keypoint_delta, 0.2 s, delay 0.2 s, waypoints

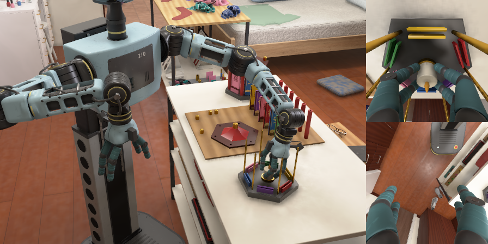R -166 665 902, 0 100 0, 68 0 74, 112, tips 19 -66 131, 19 66 131, -19 66 131, -19 -66 131. L 298 920 1185, -25 97 -5, 21 0 -98, 25, tips 19 20 131, 19 -21 131, -19 -20 131, -19 20 131. Base. Camera 979, -1 51 86, 100 1 0

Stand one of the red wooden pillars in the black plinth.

R500500500 L500450500501500495499500504t500501500i500500500m500499500r500501500 B500500499
